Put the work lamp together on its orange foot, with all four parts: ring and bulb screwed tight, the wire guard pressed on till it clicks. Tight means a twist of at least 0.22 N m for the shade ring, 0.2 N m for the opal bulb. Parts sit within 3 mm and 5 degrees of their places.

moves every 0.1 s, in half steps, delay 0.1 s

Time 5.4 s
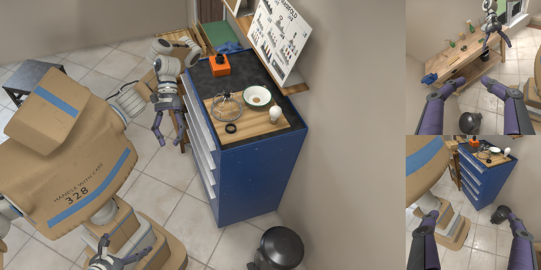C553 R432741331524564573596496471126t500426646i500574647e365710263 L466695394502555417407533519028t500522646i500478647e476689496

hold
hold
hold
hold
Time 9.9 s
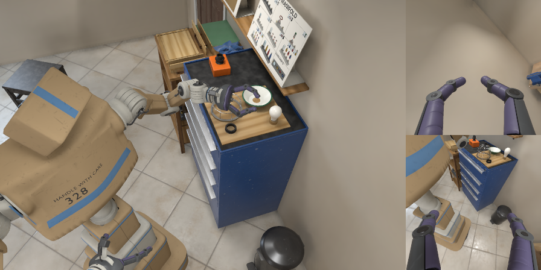C553 R432741331524564573596496472126t500426646i500574647e365710263 L537697442589473463479549415028t500522646i500478647e446758492

L533560660454432540500e474516491
L532564654458434535500e495512487
L528574647461436536500e510508485
L519580632465442536500e519506485
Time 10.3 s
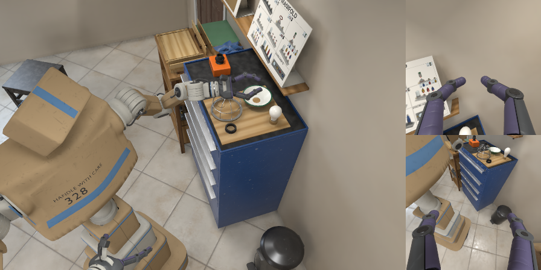C553 R433741331524564573596496472126t500426646i500574647e365710263 L545715481598499519518514403028t500522646i500478647e442760491

L507582611468448537500e525504484
L496584594471452537500e525502484
L486580577472458536500e524500489
L481574559475466533500e520494498
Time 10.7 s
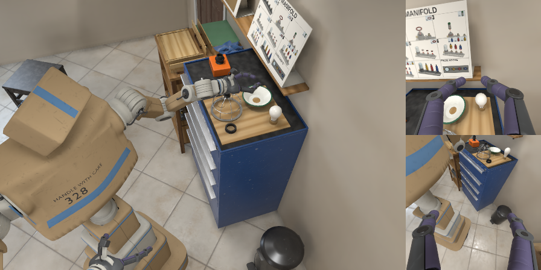C553 R433741331524564573596496472126t500426646i500574647e365710263 L544733500586527544544503410028t500522646i500478647e445762487

L477566545477470529500e517490506
L475558533481474527500
L477546524483478523500
L480538514487484517500
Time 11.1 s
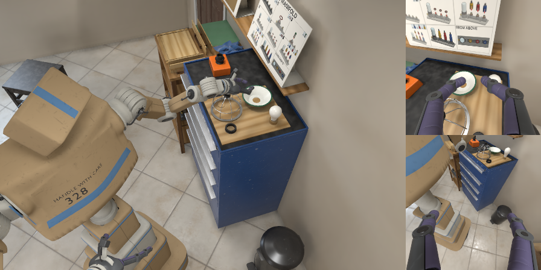C553 R432741331524564573596496472126t500426646i500574647e365710263 L539747508569549553561500420028t500522646i500478647e447762486

L483528507489488513500
L487516505492492511500
L492506502
L496500500
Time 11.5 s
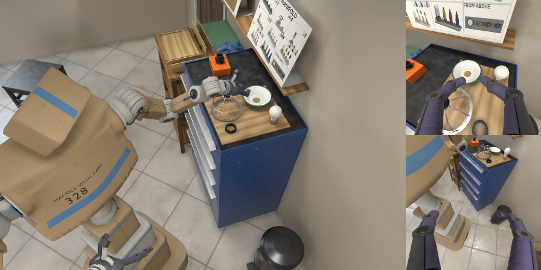C553 R433741331524564573596496472126t500426646i500574647e365710263 L537752509562557554565500424028t500522646i500478647e449762486

hold
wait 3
L497494499
hold
hold
